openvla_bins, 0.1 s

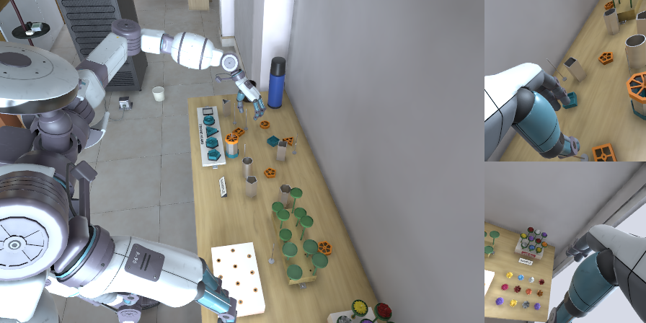R -95 207 472, -1 69 72, 99 9 -8, 119, tips 21 -14 152, 30 130 154, 6 130 155. L 33 -232 1527, 0 69 73, -85 -38 35, 63, tips 21 -16 153, 33 -99 155, 9 -99 155. Base. Camera 1931, 0 -69 -72

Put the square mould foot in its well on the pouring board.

128 128 128 128 128 128 255 128 128 128 128 128 128 128 128 128 145 137 126 128 135 136 135 128 128 128 128 128 128 128 128 128 128 128 128
